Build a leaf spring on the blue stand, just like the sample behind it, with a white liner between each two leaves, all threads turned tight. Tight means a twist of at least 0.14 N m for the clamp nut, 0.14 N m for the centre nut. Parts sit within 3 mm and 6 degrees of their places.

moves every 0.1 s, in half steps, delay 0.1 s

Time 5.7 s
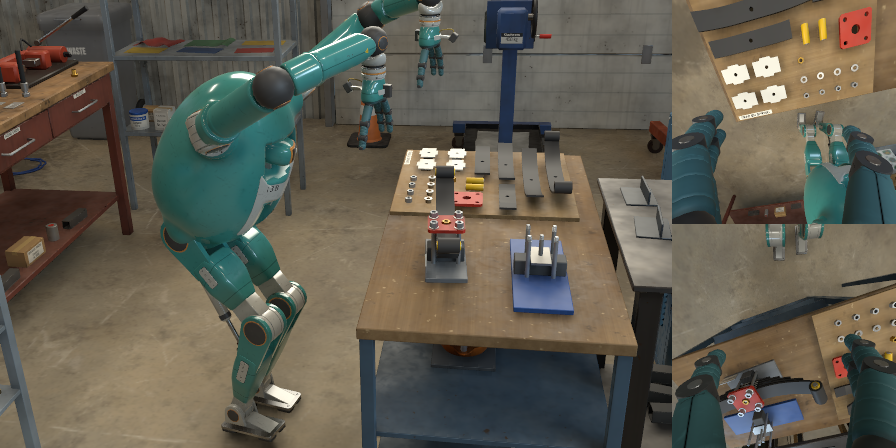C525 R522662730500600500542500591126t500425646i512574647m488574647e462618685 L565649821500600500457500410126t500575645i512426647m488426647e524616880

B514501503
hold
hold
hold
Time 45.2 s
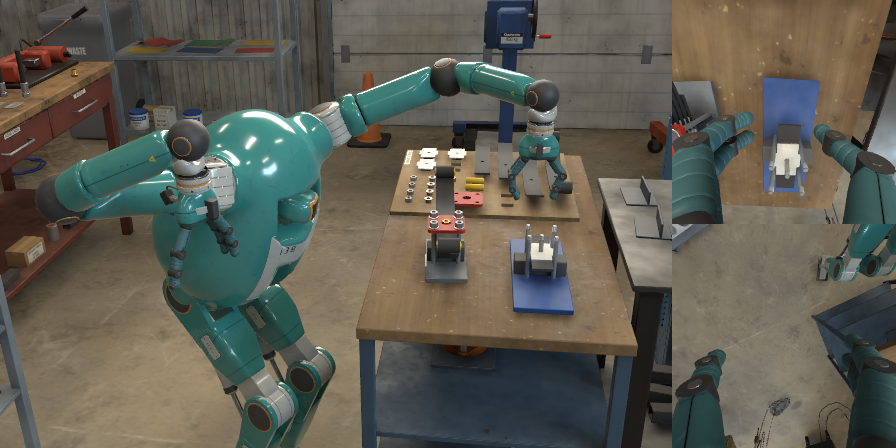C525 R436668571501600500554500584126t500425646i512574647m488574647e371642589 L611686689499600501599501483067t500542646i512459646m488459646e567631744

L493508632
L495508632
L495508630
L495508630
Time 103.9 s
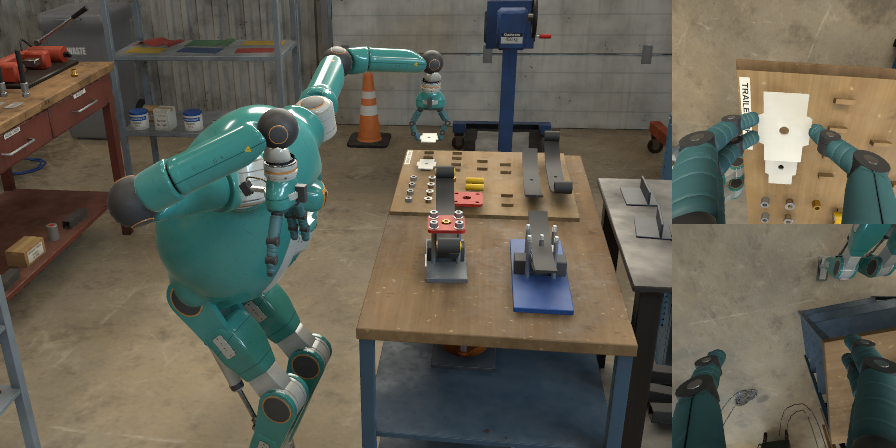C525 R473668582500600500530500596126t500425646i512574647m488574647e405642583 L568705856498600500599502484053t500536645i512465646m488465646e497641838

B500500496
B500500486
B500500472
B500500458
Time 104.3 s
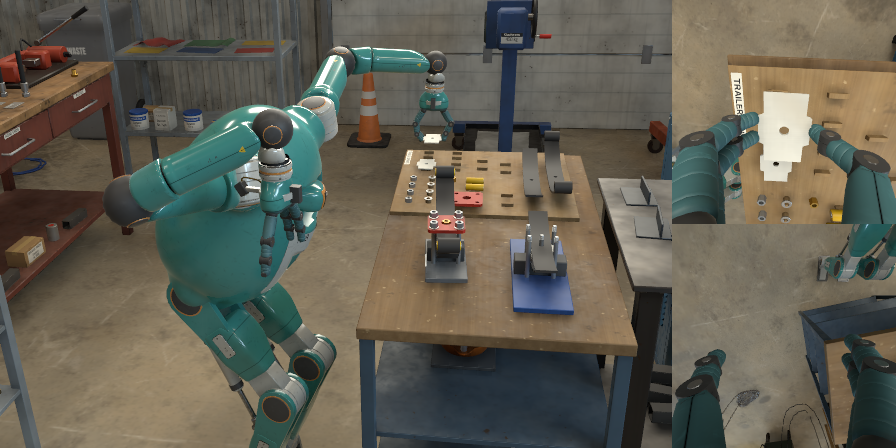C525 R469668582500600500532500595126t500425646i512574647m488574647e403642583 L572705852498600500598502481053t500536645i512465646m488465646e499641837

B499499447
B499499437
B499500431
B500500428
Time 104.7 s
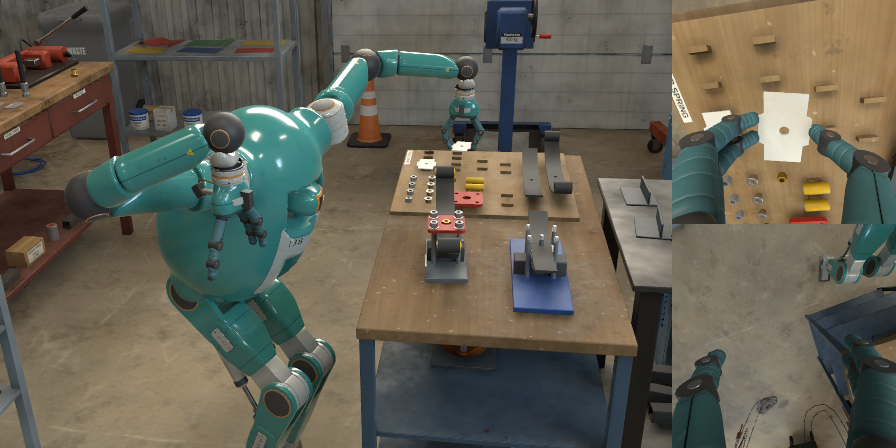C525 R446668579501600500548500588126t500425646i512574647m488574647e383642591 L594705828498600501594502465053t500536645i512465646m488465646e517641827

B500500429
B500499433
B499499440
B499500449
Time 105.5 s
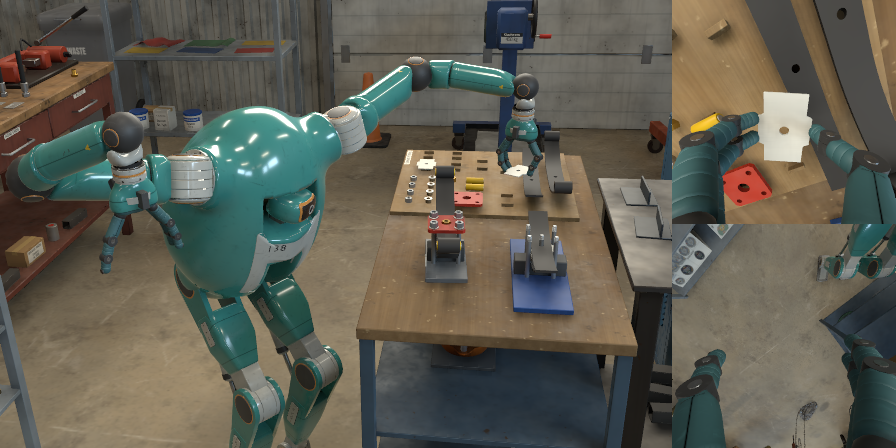C525 R404668585501600500573500568126t500425646i512574647m488574647e346642618 L622705775498600501578502437053t500536645i512465646m488465646e551641796

hold
hold
hold
hold
L497486477500496500500
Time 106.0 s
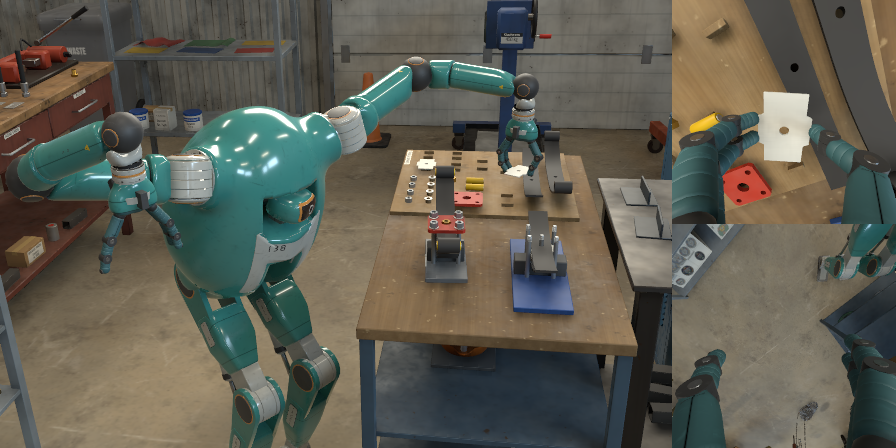C525 R404668585500600500573500569126t500425646i512574647m488574647e346642618 L622705776499600501578502437053t500536645i512465646m488465646e551641795

L494472450500492500500
L494466418500490500500
L491466395500488500500
L489466381500486500500
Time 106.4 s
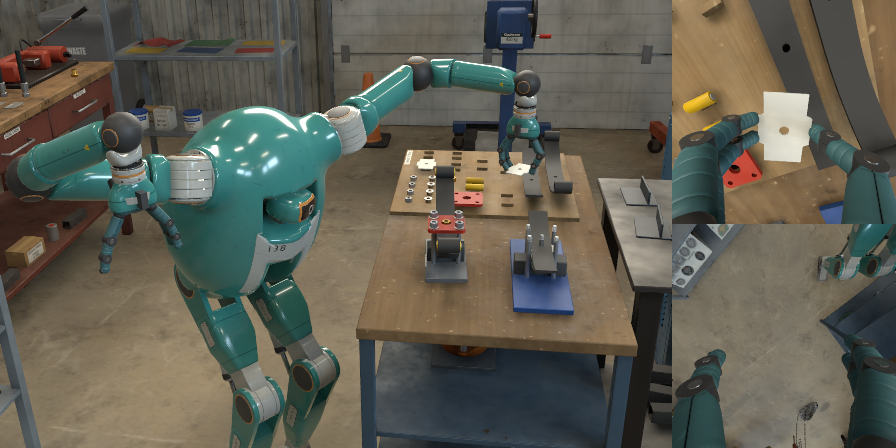C525 R404668585500600500573500569126t500425646i512574647m488574647e346642618 L621700766499600501581502441053t500536645i512465646m488465646e553640794

L487468375498484501500
L485472372498484501500
L487474371498484501500
L487476371500484500500
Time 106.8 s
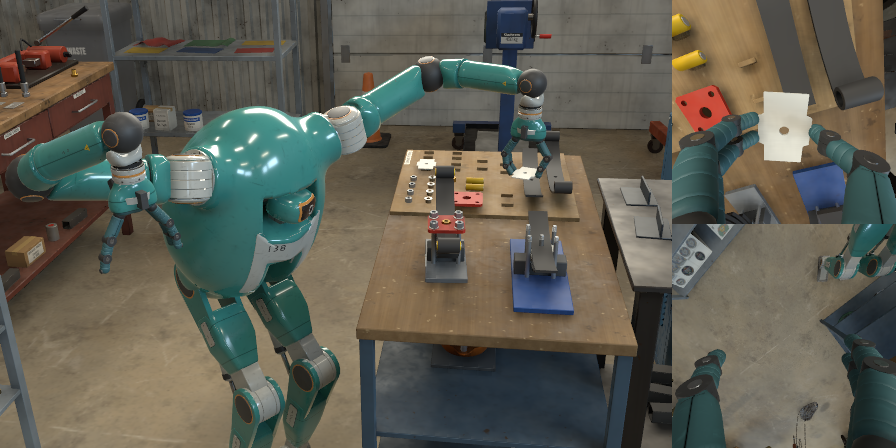C525 R404668585500600500573500569126t500425646i512574647m488574647e346642618 L618693739499600501587502451053t500536645i512465646m488465646e561639785

L486478374500484500500
L488480373498486501500e540492420
L488480373498486501500e538488410
L487482371500484500500e530488407
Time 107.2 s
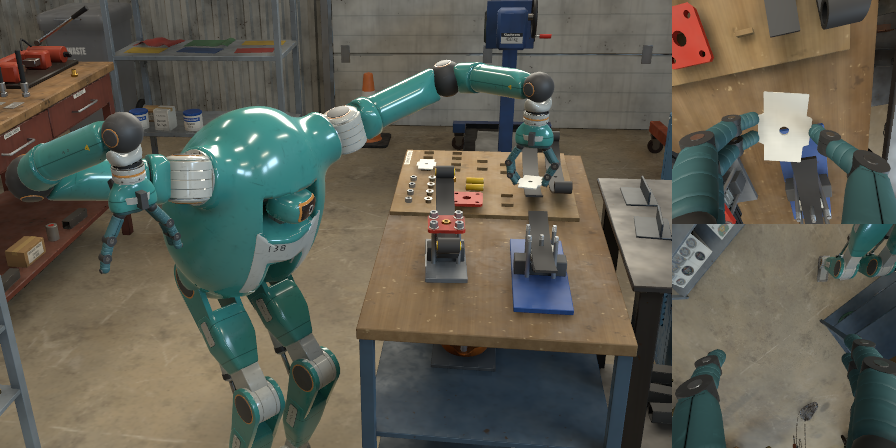C525 R404668585500600500573500569126t500425646i512574647m488574647e346642618 L615688711498600501592502461053t500536645i512465646m488465646e571638769

L485488372500484500500
L485488372499484498500
L486492374499484498500
L487498382499486498500
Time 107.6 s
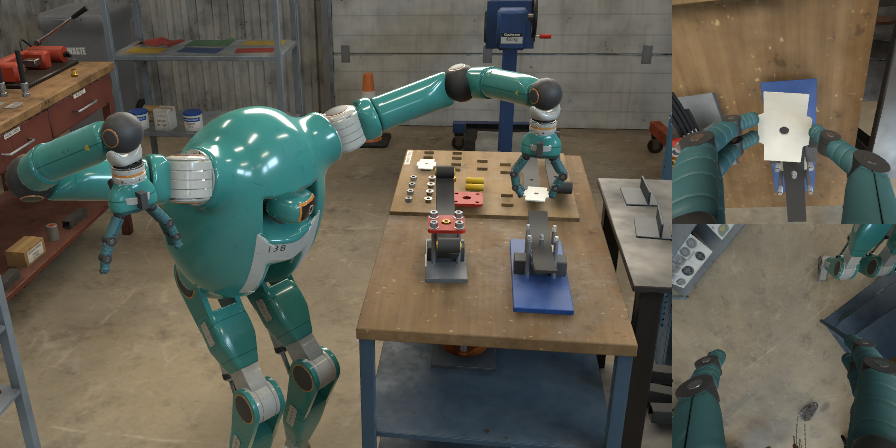C525 R404668585500600500573500569126t500425646i512574647m488574647e346642618 L612685683498600501596502473053t500536645i512465646m488465646e577636747

L488504394498488501500
L490514415498490501500
L493522438499492498500
L498524464
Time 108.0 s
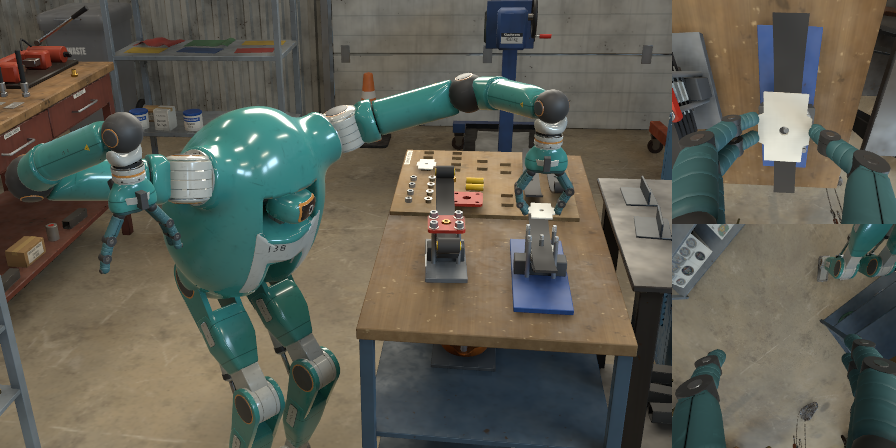C525 R404668585500600500573500569126t500425646i512574647m488574647e346642618 L609686660497600501598503482053t500536645i512465646m488465646e577637725

L500522485
L500514496
hold
hold
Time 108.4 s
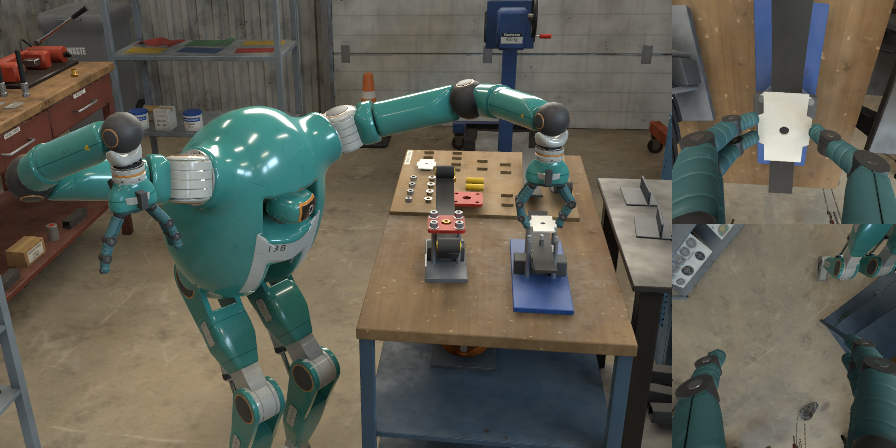C525 R404668585500600500573500569126t500425646i512574647m488574647e346642618 L609690655498600501599502484053t500536645i512465646m488465646e577639721

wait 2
L501502502
L501502502501502502500
L501504502502502504500
L500506500
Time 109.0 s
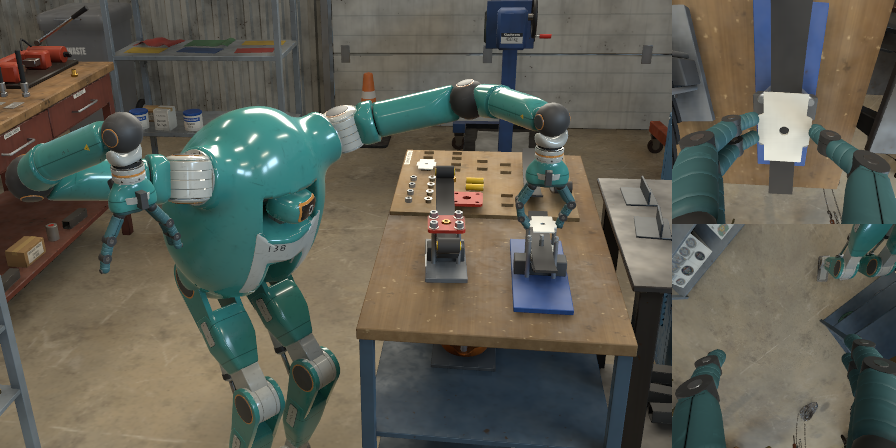C525 R404668585500600500573500569126t500425646i512574647m488574647e346642618 L609690655498600501599502483053t500536645i512465646m488465646e577639721

L500510500
L500510500
L500510500
L500510500
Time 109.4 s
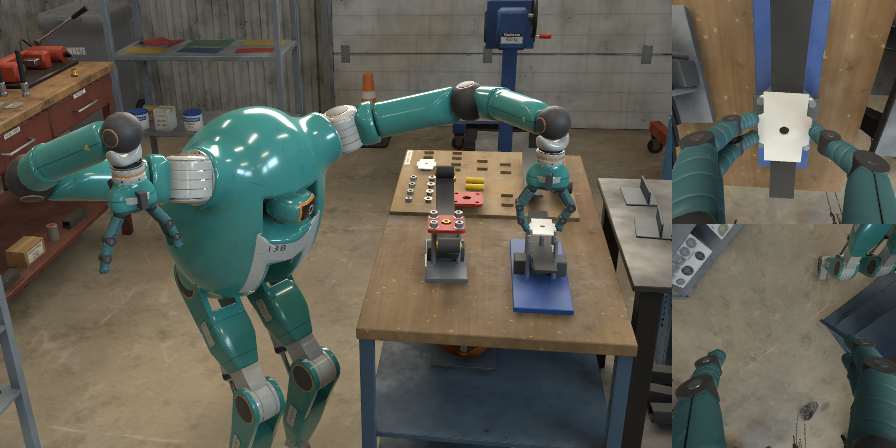C525 R404668585500600500573500569126t500425646i512574647m488574647e346642618 L609692655497600501598503483053t500536645i512465646m488465646e577640720

L500512500
L501512502
L500510500
L500510500
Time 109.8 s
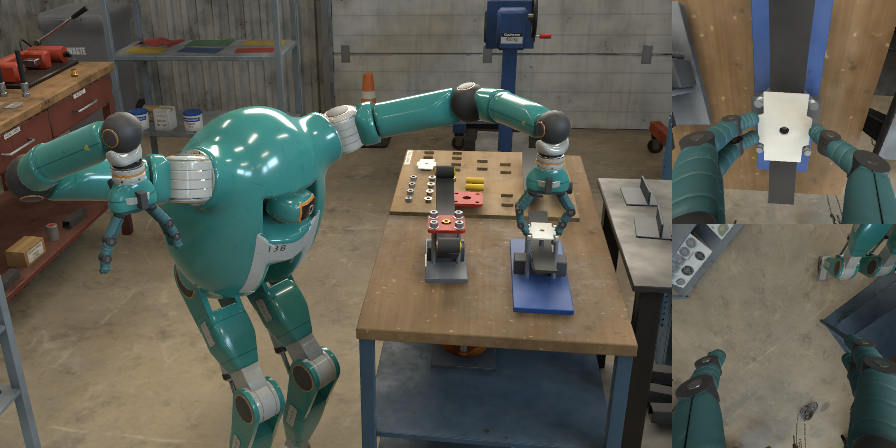C525 R404668585500600500573500569126t500425646i512574647m488574647e346642618 L609694655497600501598503483053t500536645i512465646m488465646e578641721

L500512500
L500512500
L500512500
L500510500
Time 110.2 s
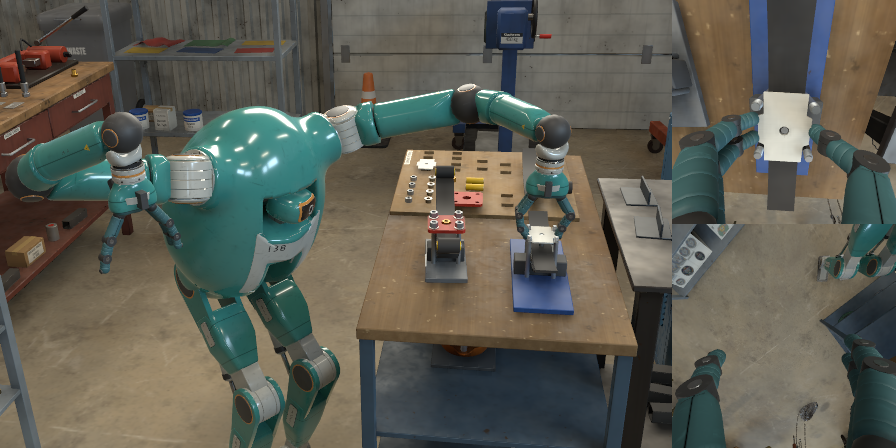C525 R404668585500600500573500569126t500425646i512574647m488574647e346642618 L609697655497600501598503483053t500536645i512465646m488465646e578642721

L500510500
L500510500
L500512500
L500514500
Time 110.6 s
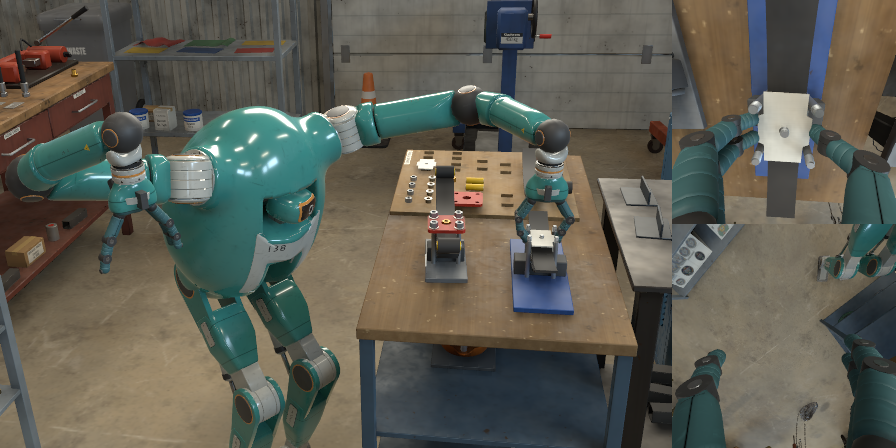C525 R404668585500600500573500569126t500425646i512574647m488574647e346642618 L609699655497600501598503483053t500536645i512465646m488465646e578643721

L500498500
Lt500489499i500509499m500510499
Lt500492499i500510499m500510499
L500496500t500491499
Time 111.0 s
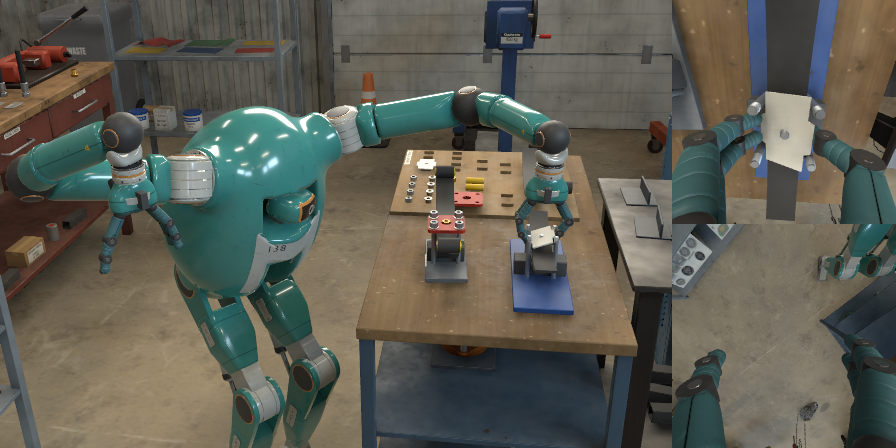C525 R404668585500600500573500569126t500425646i512574647m488574647e346642618 L609699655497600501598504483044t500530644i512469646m488469646e578643721

Lt500490498
hold
Lt500492498i500505499m500505499
Lt500499499i500498500m500498500
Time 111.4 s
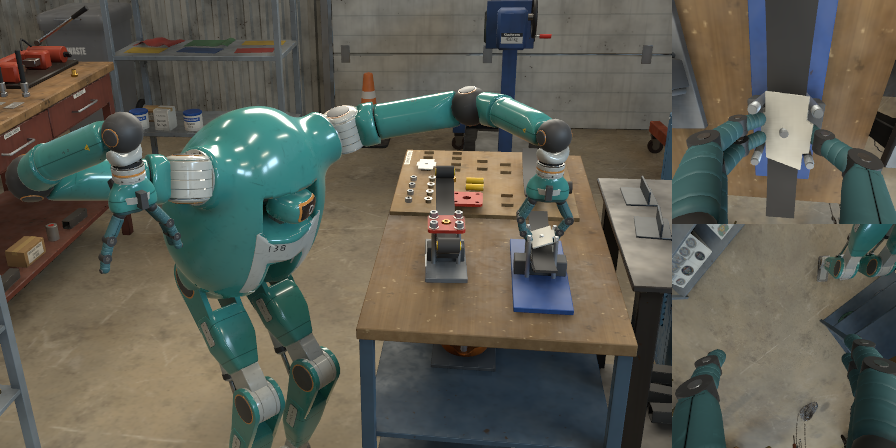C525 R404668585500600500573500569126t500425646i512574647m488574647e346642618 L609699655496600501598505483040t500529645i512472646m488473646e578643721

Lt500509500i500490501m500490501
Lt500512500i500487501m500487501
Lt500512500i500487500m500487500
Lt500506500i500493500m500493500
Li500498500m500498500
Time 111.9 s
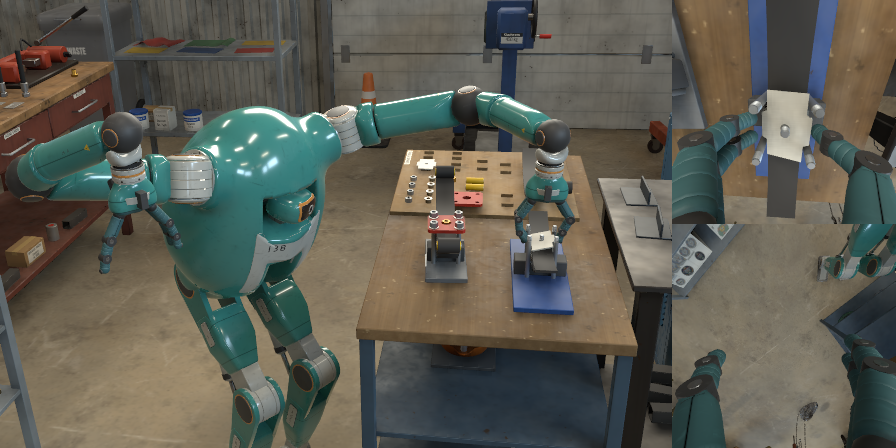C525 R404668585500600500573500569126t500425646i512574647m488574647e346642618 L609699655496600501598504483062t500540645i512461647m488461647e578643721

hold
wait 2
L500474500
L502446506
L506430534
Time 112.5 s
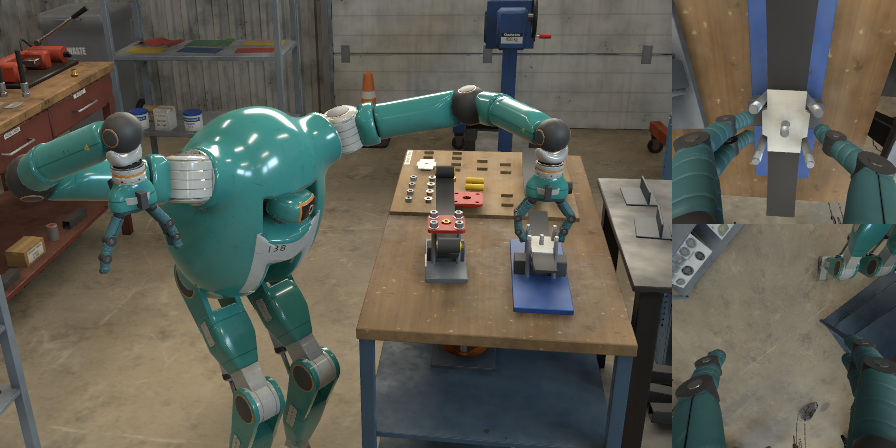C525 R404668585500600500573500569126t500425646i512574647m488574647e346642618 L609697655497600501598503483066t500542645i512459647m488459647e578642721

L512430569
L518446599
L523468616
L524484624
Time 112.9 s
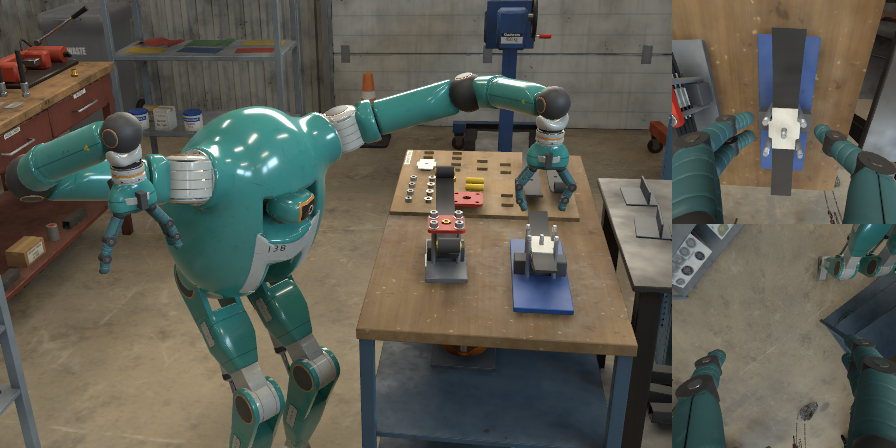C525 R404668585501600500573500569126t500425646i512574647m488574647e346642618 L612683669497600501598503483066t500542645i512459647m488459647e578637732

L523492627
L523498627
L525502626
L525506626
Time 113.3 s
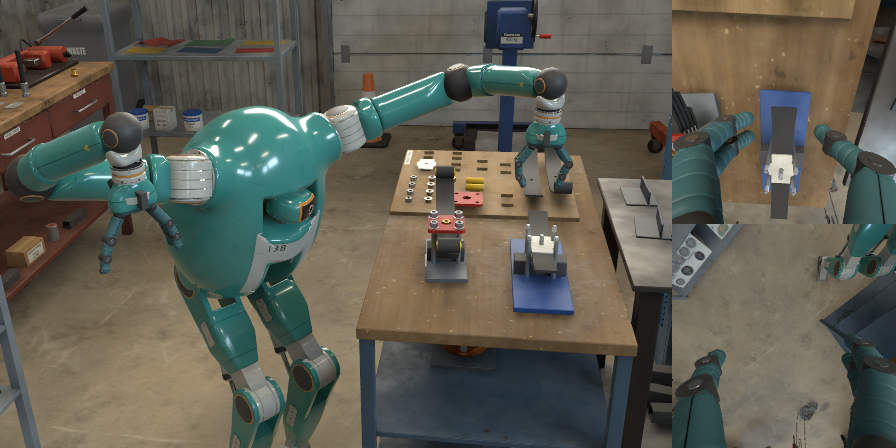C525 R404668585501600500573500569126t500425646i512574647m488574647e346642618 L617681696497600501598503483066t500542645i512459647m488459647e576637755

L522508625
L522512625
L522514625
L524516624
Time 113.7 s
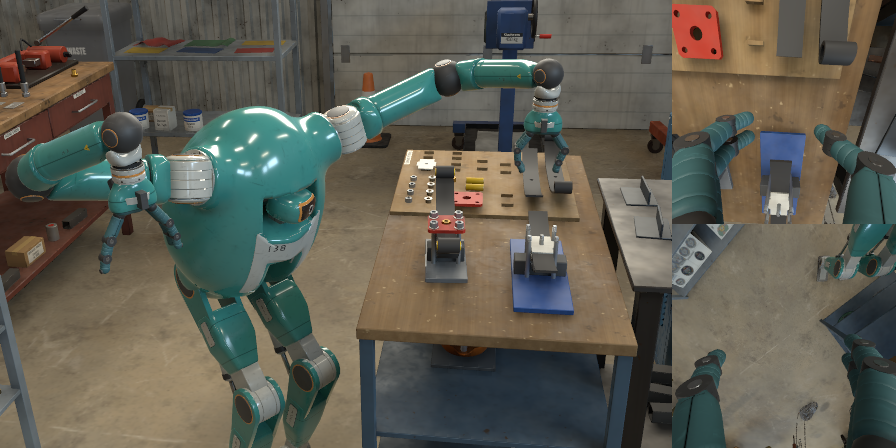C525 R404668585501600500573500569126t500425646i512574647m488574647e346642618 L622683724497600501598503483066t500542645i512459647m488459647e569638772

L524520624
L522524625501498497500
L521528623
L522532621e481508527
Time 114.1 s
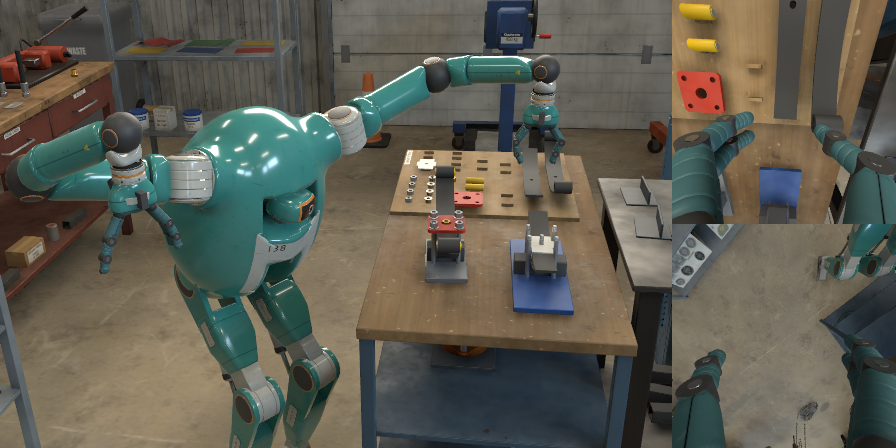C525 R404668585501600500573500569126t500425646i512574647m488574647e346642618 L627687751498600500599502483066t500542645i512459647m488459647e562639783

L522538619e490510517
L519542607e496510510
L516544595e501506502
L514542570
